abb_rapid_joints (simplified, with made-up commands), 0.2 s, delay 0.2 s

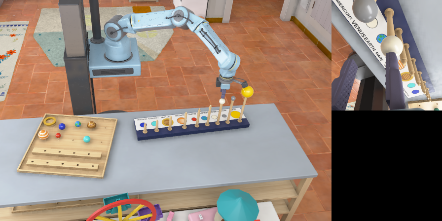R joints 30 64 -36 56 13 80 107, 549 -475 209, 2 -1 -100, -20 -98 1, 39. Torso joints 512. Camera 27 -1695 1199, 15 75 -65, 99 -15 5
MoveAbsJ [29.6,64.3,-36.5,56.4,13.0,80.1,106.8], v10, fine, tool0;
g_MoveTo 39.0;
Set_torso [512.1];

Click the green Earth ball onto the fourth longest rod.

MoveAbsJ [32.4,53.3,-29.6,76.2,30.5,57.5,98.5], v400, fine, tool0;
g_MoveTo 44.0;
